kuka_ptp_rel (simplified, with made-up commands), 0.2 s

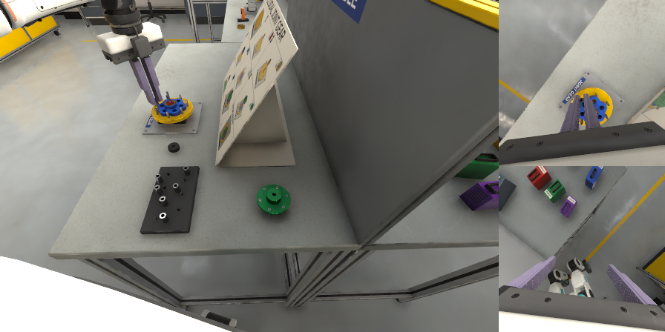R joints 154 69 -115 113 -55 114 -93, 310 -340 230, 0 0 -100, -64 -77 0, 128. L joints 107 42 -110 52 -75 91 -108, 584 416 63, 0 0 -100, 91 -43 0, 11. Torso joints 241. Base. Head 15 49. Camera 145 21 386, 63 17 -76, 27 -96 0

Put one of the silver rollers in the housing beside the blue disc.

L: PTP_REL {A1 -0.54, A2 -0.12, A3 0.00, A4 -0.28, A5 -0.04, A6 -0.45, A7 -0.16}
L: GRIP(0.4)
